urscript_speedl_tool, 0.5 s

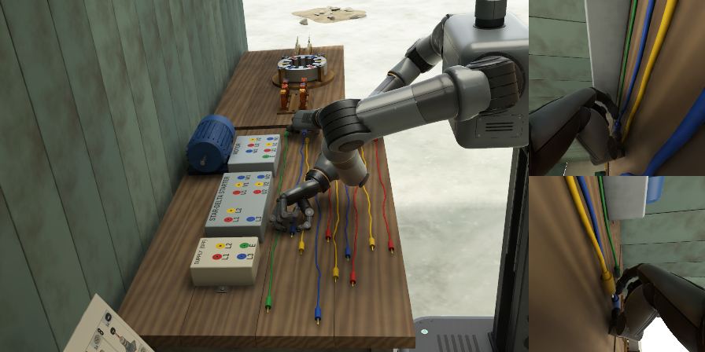R 57 808 1829, 7 64 77, -94 -22 27, 12, tips 16 27 107, 26 67 109, 6 44 75, -13 40 67. L -12 809 1219, -10 64 -76, 98 21 4, 10, tips 16 -28 107, 26 -65 108, 6 -44 75, -13 -40 67. Base. Camera 814, -5 47 88, 100 10 0

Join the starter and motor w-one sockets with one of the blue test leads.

speedl(in_tool([-0.005, 0.001, -0.007, 0.00, 0.00, 0.00]), a=5) # right
rq_move(236) # right
set_thumb([0.001, 0.010, 0.000]) # right
set_index([0.000, -0.010, 0.000]) # right
set_middle([0.000, 0.000, 0.000]) # right
set_ring([0.000, 0.000, 0.000]) # right
speedl(in_tool([-0.006, -0.001, -0.003, -0.01, 0.00, 0.01]), a=5) # left
rq_move(241) # left
set_thumb([-0.001, -0.009, 0.001]) # left
set_index([-0.002, 0.008, 0.002]) # left
set_middle([0.000, 0.000, 0.000]) # left
set_ring([0.000, 0.000, 0.000]) # left
set_base([0.000, 0.000, 0.000])
